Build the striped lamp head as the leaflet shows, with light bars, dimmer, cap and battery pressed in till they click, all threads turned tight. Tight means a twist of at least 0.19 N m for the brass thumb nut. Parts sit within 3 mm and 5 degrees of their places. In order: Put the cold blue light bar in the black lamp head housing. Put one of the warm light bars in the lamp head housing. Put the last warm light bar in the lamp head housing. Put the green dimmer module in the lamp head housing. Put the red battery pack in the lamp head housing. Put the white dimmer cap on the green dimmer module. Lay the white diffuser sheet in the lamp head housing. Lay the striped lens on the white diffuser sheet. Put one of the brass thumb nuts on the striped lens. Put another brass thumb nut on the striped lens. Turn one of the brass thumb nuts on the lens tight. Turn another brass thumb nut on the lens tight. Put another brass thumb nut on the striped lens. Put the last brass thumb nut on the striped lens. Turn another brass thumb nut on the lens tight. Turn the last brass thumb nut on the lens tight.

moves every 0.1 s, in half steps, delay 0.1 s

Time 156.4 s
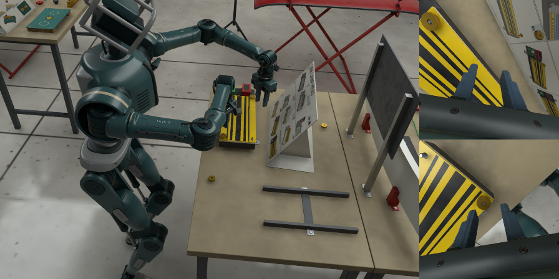C541 R518748548500600499435500424036e498692475 L562747593500600500558500418037e501683636

B477513465
B473514460
B470516455
B468518451
B465520446
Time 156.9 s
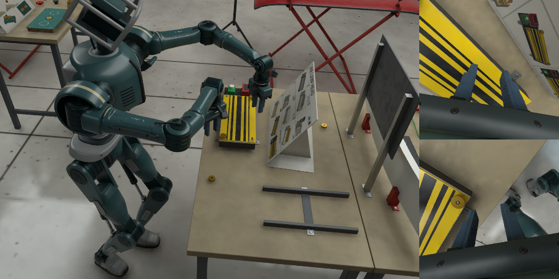C541 R506748543500600499425500434036e477692474 L556747582500600500546500411037e502683633

B462521442
B459522438
B457524434
B455526430
B453528428
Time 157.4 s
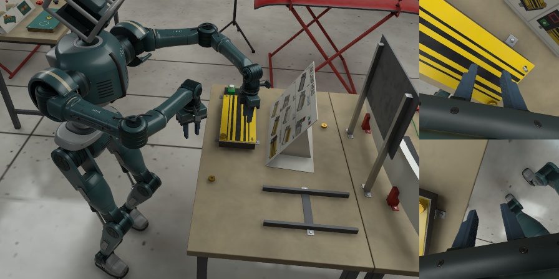C541 R486748538500600499412500452036e442692477 L544747565500600500525500403037e502683627

B451529424
B449529421
B447530419
B446531418
B446532417
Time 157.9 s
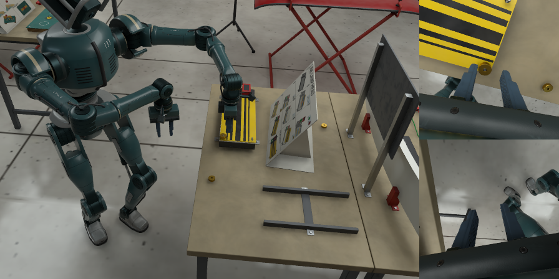C541 R459748539500600499402500479036e400692493 L522747548500600501496500400037e500683619

B445533415
B445533414
B444533413
B444533413
B444533414
